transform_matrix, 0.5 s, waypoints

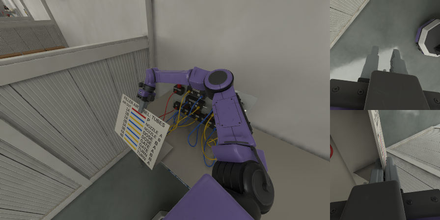R 580 -240 259, -9 52 -85, -14 84 53, 7. L 536 566 382, 19 -19 -96, -71 -71 0, 25. Base. Head -38 42. Camera 117 -51 698, 58 -46 -67, -62 -79 0
right matrix: -0.986 -0.137 -0.093 0.580 -0.166 0.838 0.520 -0.240 0.007 0.528 -0.849 0.259; gripper: 0.007
left matrix: 0.679 -0.708 0.194 0.536 -0.681 -0.706 -0.194 0.566 0.275 0.000 -0.961 0.382; gripper: 0.025
base: 0.000 0.000 0.000
head: -0.665 0.734

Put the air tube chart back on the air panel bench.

right matrix: -0.988 -0.131 -0.086 0.596 -0.157 0.837 0.525 -0.300 0.003 0.532 -0.847 0.248; gripper: 0.000
left matrix: 0.679 -0.708 0.194 0.535 -0.681 -0.706 -0.195 0.566 0.275 0.000 -0.961 0.382
head: -0.663 0.735
